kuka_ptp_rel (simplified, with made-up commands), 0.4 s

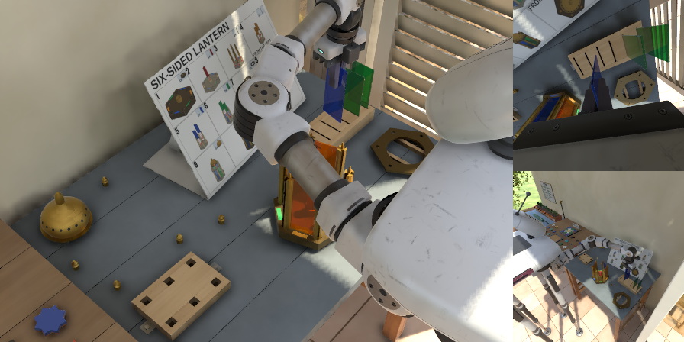R joints 10 100 88 76 80 94 -72, 638 -453 187, 0 -1 -100, -25 -97 1, 2. Torso joints 629. Base. Camera 74 600 1123, 41 -56 -72, -80 -60 1

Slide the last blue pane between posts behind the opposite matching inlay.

PTP_REL {A1 -6.63, A2 2.80, A3 -5.09, A4 9.97, A5 -3.06, A6 2.60, A7 11.26}
GRIP(0.4)
